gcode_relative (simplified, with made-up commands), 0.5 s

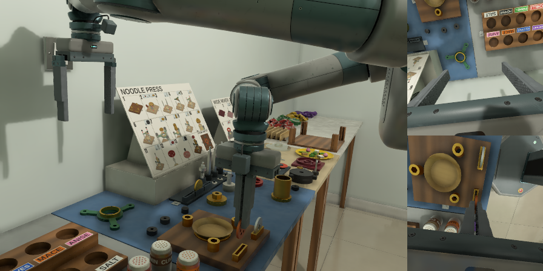R 370 159 107, 0 0 -100, -100 4 0, 4. L 753 227 312, 0 0 -100, 4 100 0, 128. Base. Camera 151 808 449, 44 -87 -22, -89 -46 5

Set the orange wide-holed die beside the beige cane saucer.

T1 G91 G1 X-0.2 Y-0.3 Z-7.6 A0.0 B0.0 C0.0 S0.1
